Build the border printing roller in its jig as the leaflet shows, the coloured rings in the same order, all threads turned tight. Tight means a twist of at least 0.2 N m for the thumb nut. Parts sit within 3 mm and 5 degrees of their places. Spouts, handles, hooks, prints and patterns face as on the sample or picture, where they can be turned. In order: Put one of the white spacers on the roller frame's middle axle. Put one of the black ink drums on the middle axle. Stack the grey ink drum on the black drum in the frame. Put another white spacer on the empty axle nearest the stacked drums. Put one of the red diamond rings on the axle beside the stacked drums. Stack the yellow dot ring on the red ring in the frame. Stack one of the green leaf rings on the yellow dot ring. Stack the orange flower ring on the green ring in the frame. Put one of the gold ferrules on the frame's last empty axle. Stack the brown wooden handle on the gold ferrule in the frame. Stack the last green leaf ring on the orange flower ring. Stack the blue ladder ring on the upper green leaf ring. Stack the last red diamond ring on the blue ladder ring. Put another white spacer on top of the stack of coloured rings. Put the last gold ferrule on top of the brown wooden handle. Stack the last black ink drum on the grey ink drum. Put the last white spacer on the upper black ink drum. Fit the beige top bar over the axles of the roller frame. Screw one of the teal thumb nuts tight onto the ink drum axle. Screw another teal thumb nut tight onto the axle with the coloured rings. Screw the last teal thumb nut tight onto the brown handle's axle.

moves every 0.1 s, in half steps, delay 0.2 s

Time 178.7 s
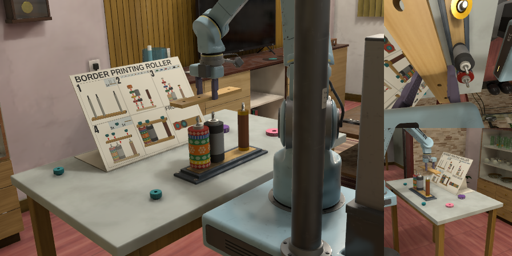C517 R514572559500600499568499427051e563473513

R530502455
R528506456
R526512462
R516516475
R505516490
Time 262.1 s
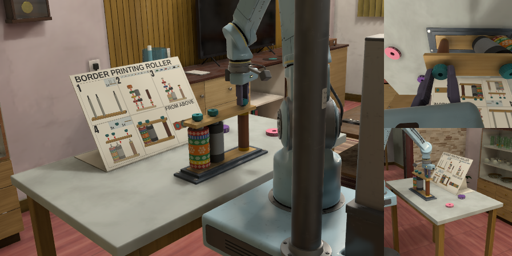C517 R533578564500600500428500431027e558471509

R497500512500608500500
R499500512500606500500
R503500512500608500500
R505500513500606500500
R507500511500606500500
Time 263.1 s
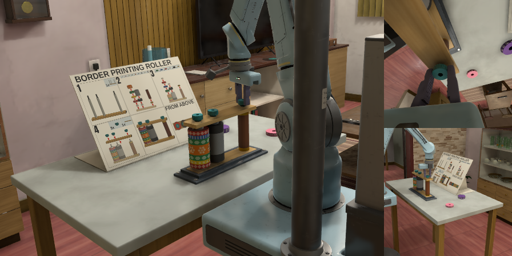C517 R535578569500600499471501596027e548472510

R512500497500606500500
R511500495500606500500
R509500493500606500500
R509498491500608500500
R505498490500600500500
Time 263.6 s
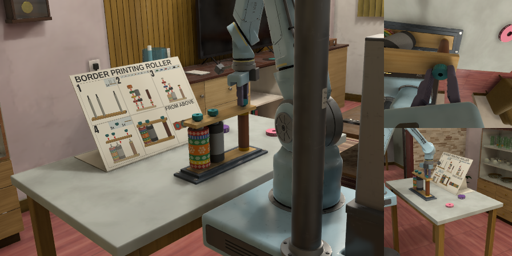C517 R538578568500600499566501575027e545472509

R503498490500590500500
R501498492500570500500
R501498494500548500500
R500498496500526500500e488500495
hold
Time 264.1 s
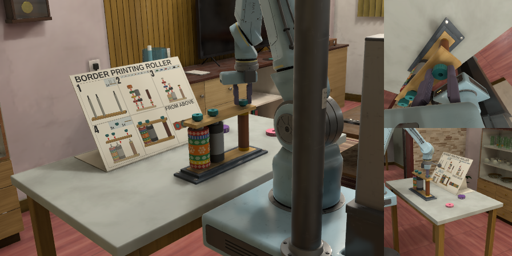C517 R539578566500600499600500504027e542472506

hold
R502498502500482500510
R504498504500464500509
R501498508500440500500
R497500510500418500500
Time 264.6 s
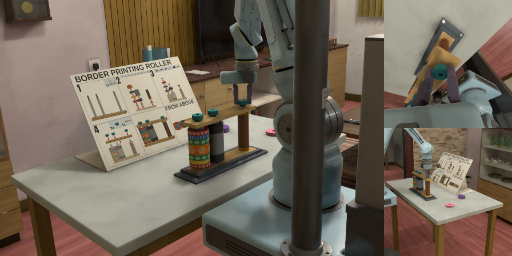C517 R539578566500600499600500505032e541472506

R495502512500404500500
R493502511500396500500
R489500509500392500500
R487500507500390500500
R485500505500394500500
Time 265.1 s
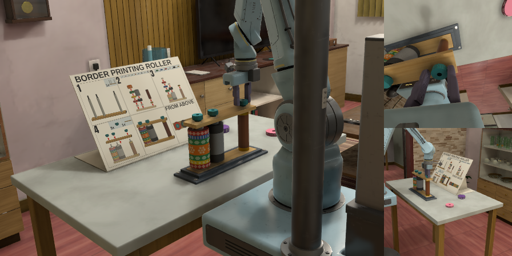C517 R538578569500600499562500579036e545472509

R486500503500392500500
R486500499500392500500
R486500495500390500500
R487500493500390500500e520500502
R489500491500392500500e522498502
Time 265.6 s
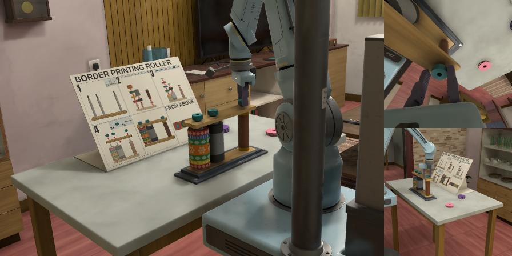C517 R534578569500600500464500593036e548472510

R493500489500394500500
R495500487500394500500
R497500486500392500500
R499500486500390500500
R501500486500394500500
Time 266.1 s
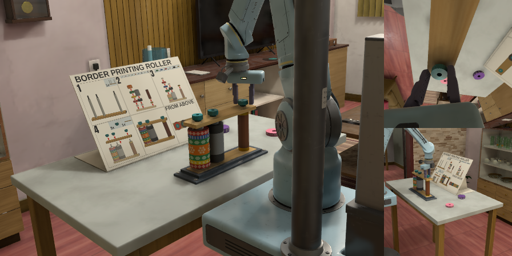C517 R532578567500600499401500517036e553471510

R505498486500396500500
R507498489500398500500
R509500491500398500500
R511502493500396500500
R513500495502398500500
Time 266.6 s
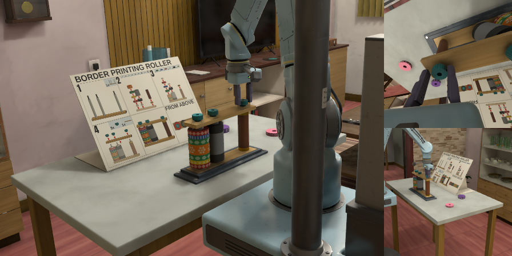C517 R533578563500600499433499425036e558471509

R514500497500398500500e528502501
R514500499500398500500
R514500503500396500500
R512500505500396500500
R511500507500398500500
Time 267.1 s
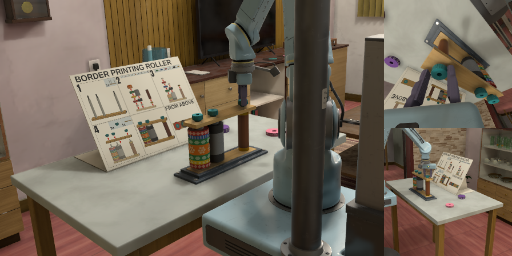C517 R537578562500600500525500403036e564471509

R511500509500396500500
R507500511500400500500
R505500513500404500500
R503500510500418500500e532512519
R499500508498440500500e527510517
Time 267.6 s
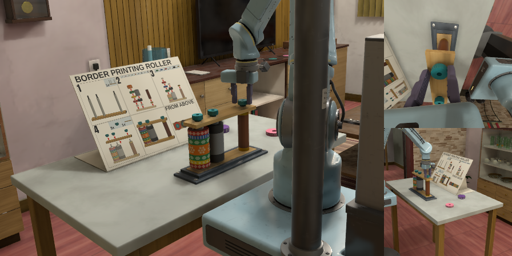C517 R539578565500600500594500466036e571473512

R497500506498464500500
R498500502500484500500
R500500500
hold
hold
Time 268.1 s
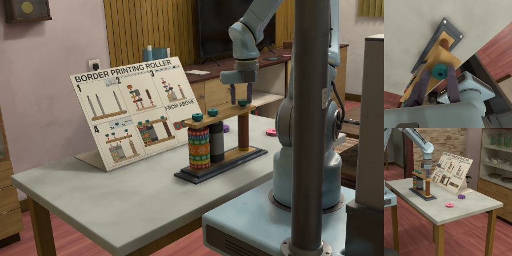C517 R539578566500600500600500506036e575474514

R500500498500518500483
R498500496500536500500
R499500492500560500500
R497500490500582500500
R495500489500598500500
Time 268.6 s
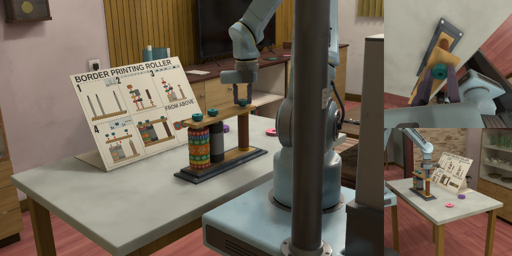C517 R539578565500600500598500480027e572473513

R493500489500606500500
R493500491500604500500
R491500493500604500500
R488500495500604500500
R488500497500604500500
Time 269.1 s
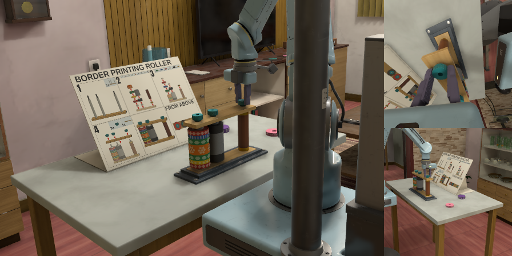C517 R537578563500600499538499408027e564471510

R488500501500604500500
R490500503500602500500
R489500505500602500500
R491500507500602500500
R493500509500604500500
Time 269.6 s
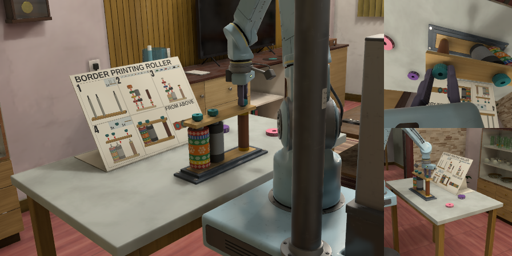C517 R534578563500600499444499417027e558471509

R493502509500604500500
R495502512500604500500
R499500512500608500500
R501500512500608500500
R503500512500610500500
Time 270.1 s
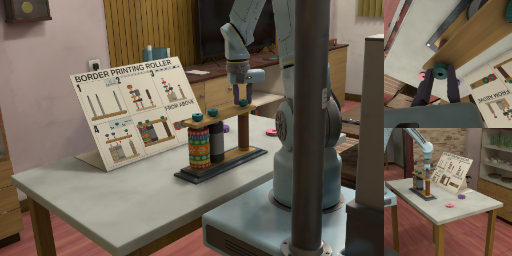C517 R532578566500600500400500502027e553471510

R505500511500606500500
R507500509500608500500e492502503
R509500507500608500500
R512500505500608500500
R512500503500608500500
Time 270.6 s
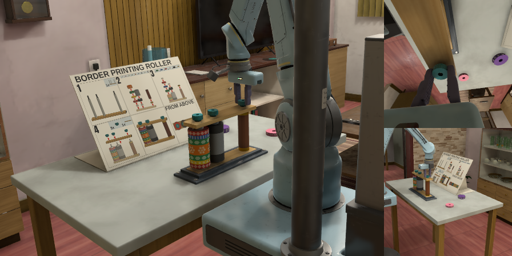C517 R534578569500600499451501587027e549472510

R512500501500608500500
R512500499500610500500
R510500497500608500500
R511500493500610500500
R509500491500608500500
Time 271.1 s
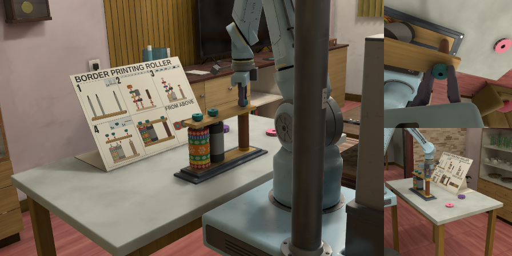C517 R537579569500600499550501587027e545472509

R507500491500604500500
R503500490500598500500
R501500490500582500500
R501500492500558500500
R500500496500534500500
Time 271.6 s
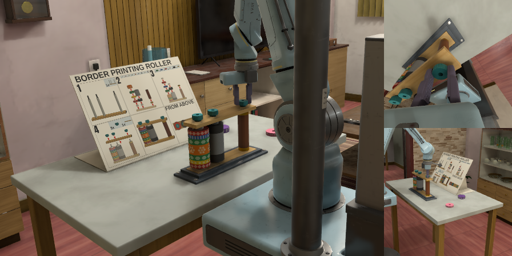C517 R539579566500600499599500512027e540472507

hold
R500500500500502500500
hold
hold
R502500502500484500510
R502500504500464500509
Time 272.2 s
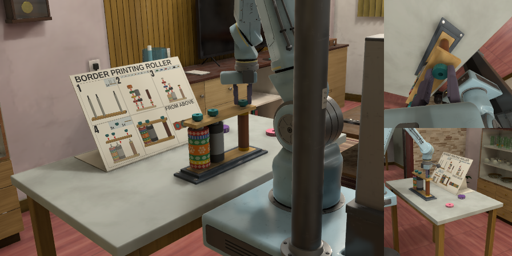C517 R539579566500600499600500496027e539472506

R501500508500440500500
R497500510500418500500
R495500512500404500500
R493500511500396500500
R489500509500390500500
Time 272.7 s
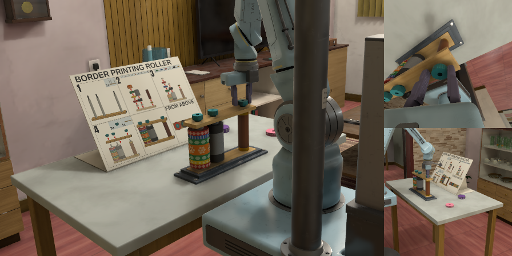C517 R539579568500600499583500556036e542472508

R487500507500392500500
R485500505500390500500
R486500503500392500500
R486500499500392500500
R486500495500390500500e522498504
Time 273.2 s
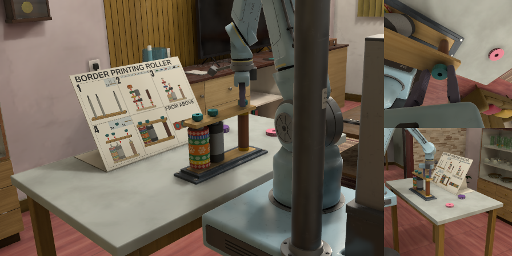C517 R535579570500600499494501600036e546472510

R489500493500392500500
R491500491500394500500
R491502487500392500500
R493500487500390500500
R497500488500390500500
